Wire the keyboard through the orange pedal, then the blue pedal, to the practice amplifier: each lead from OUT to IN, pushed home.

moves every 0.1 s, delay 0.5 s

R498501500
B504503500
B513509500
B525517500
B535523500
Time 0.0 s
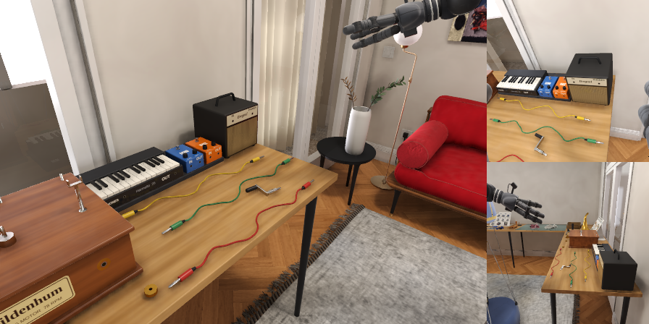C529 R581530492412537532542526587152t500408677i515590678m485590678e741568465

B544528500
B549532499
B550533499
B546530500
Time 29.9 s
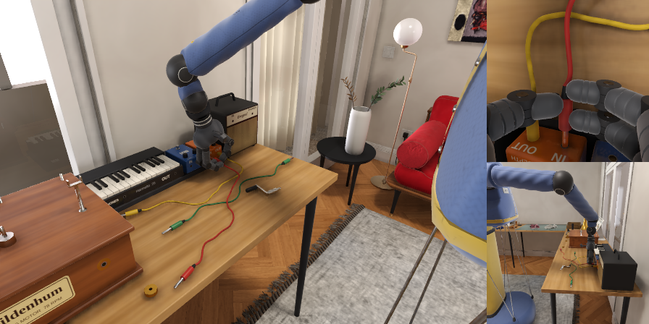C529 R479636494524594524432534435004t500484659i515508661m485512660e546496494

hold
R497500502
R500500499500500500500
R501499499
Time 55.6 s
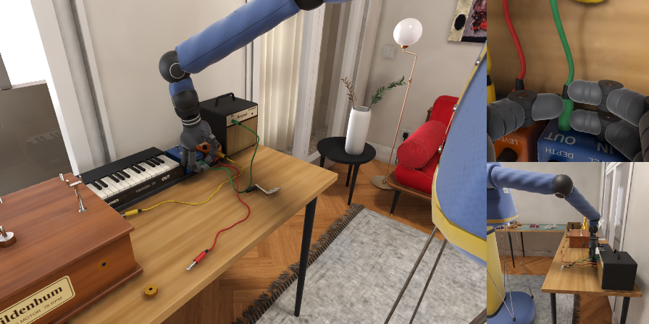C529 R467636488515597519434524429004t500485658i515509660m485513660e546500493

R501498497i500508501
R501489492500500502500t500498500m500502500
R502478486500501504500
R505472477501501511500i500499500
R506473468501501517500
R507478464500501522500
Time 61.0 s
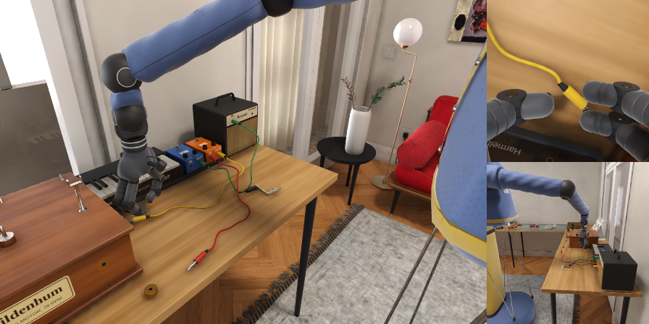C529 R433632425498600501462500407025t500476659i515522660m485523660e521502470

R500499499501472502500
R500499499501472501500e495485496
R500500498501474501500
R500500498500484501500
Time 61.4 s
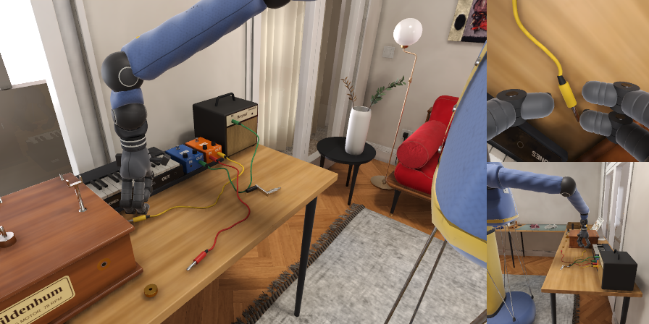C529 R432632425497600500503500400025t500476659i515522660m485523660e520497469

hold
R501501500500499500500
hold
R500500499
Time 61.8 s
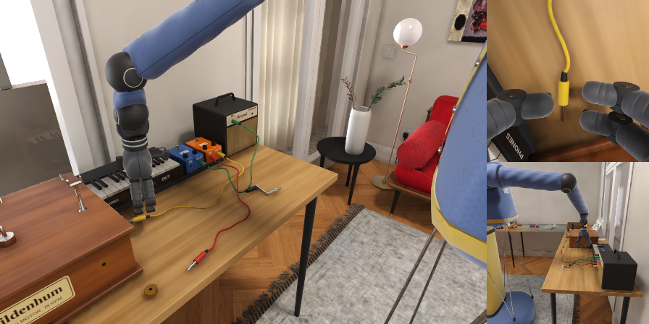C529 R432632425495600500544502410025t500476659i515522660m485523660e519492469

R499501499500502500500
R497509501500510500500
R496518503501516500500
R497522503501513499500
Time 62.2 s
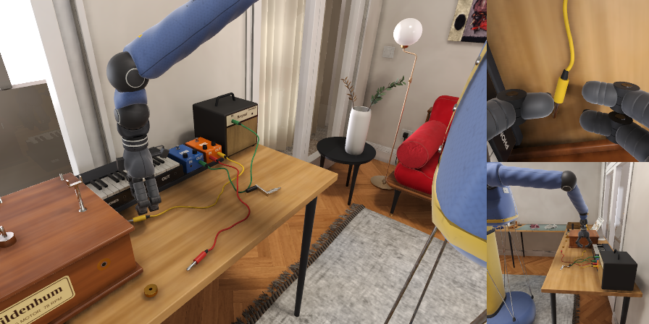C529 R432632425494600499557502418025t500476659i515522660m485523660e519490469

R498521501500507500500
R500518499
R501514498
R500511498501500500500e495504493
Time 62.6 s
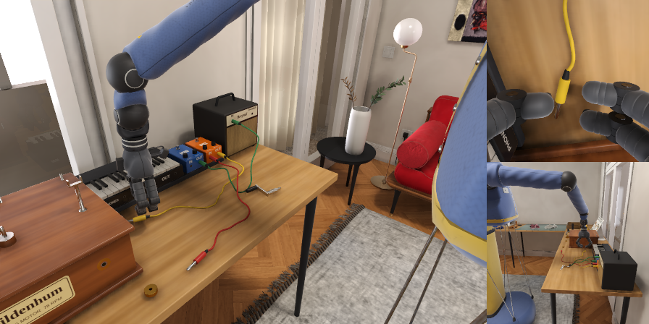C529 R431633425494600499552502415025t500476659i515522660m485523660e519491468

R500508499
R500505499
hold
Ri500501501
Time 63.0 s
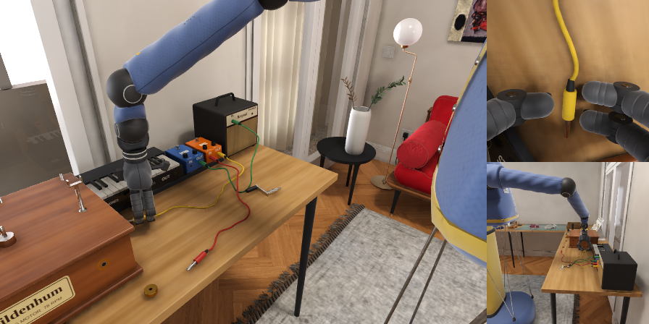C529 R430642426495600500541502409025t500476659i515522660m485523660e518499466

R500501499
Rt500505500i500497501m500496500
R500501499i500496501
R500501500t500505500m500495500
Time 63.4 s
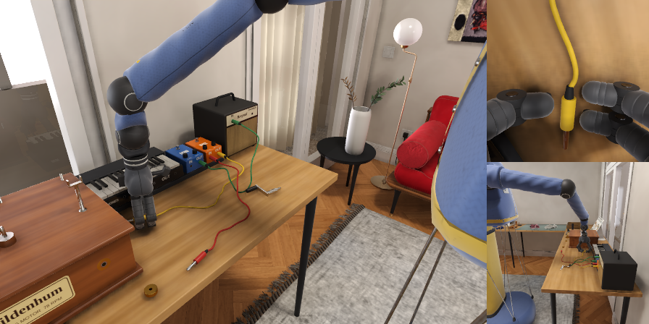C529 R430645426495600500541502409024t500476659i515522660m485523660e517501465

Rt500503500i500495500m500495500
Rt500503500i500495500m500495500
Rt500503500m500495500
Rt500503500i500496501m500495500
Rt500499500i500496501m500501500
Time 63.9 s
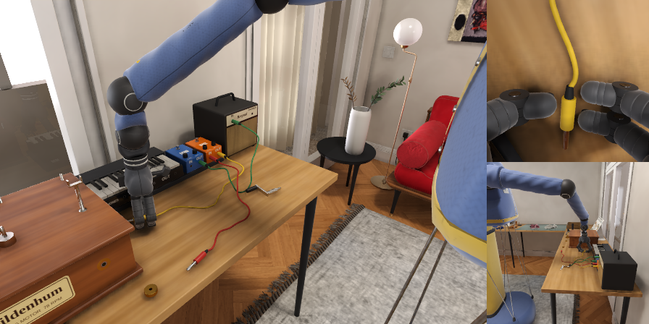C529 R430645426495600500541502409017t500480659i515519660m485520660e517501465

Ri500496501m500501500
R500501499i500495500
Ri500495500
Ri500495500
